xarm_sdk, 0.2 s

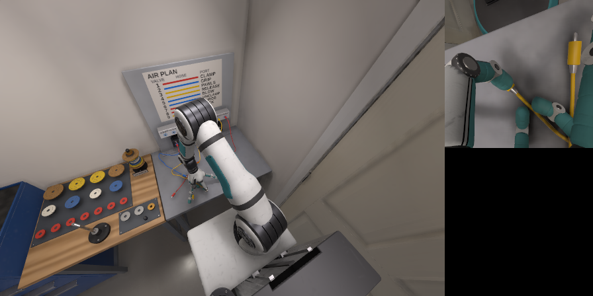R 427 81 11, -38 -11 -92, 88 25 -39, 35, tips 0 -25 133, 111 -36 131, 13 22 131, -12 24 132, -112 -37 129. Base. Camera 12 153 880, 57 -29 -77, -45 -89 0
arm.set_servo_cartesian([427.4, 80.9, 11.2, -157.0, 0.0, 106.1])
arm.set_gripper_position(190)
arm.move_thumb(0.0, -24.7, 132.8)
arm.move_index(111.4, -36.1, 130.6)
arm.move_middle(12.6, 21.8, 130.6)
arm.move_ring(-12.0, 24.4, 131.8)
arm.move_little(-112.3, -36.7, 129.4)
base.move(0.0, 0.0, 0.0)

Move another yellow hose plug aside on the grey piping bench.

arm.set_servo_cartesian([427.4, 80.1, 18.4, -156.9, 0.0, 106.1])
arm.set_gripper_position(182)
arm.move_thumb(0.0, -24.6, 132.8)
arm.move_index(113.2, -36.7, 129.4)
arm.move_middle(14.1, 20.1, 131.9)
arm.move_ring(-14.0, 20.4, 132.9)
arm.move_little(-112.6, -36.7, 129.1)
